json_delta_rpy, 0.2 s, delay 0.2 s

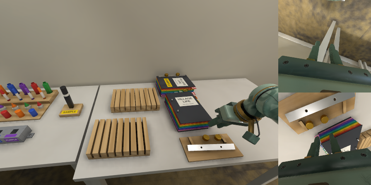R 412 -389 935, 38 11 -92, 21 96 20, 28. L 293 149 662, 19 -22 -96, 8 97 -21, 28. Base. Head -12 37. Camera 171 -19 1336, 78 -17 -60, -21 -98 0

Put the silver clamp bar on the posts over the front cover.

{"right": {"position": {"x": -7.2, "y": -3.9, "z": -6.6}, "rotation": {"roll": -3.7, "pitch": 0.0, "yaw": 7.2}}}
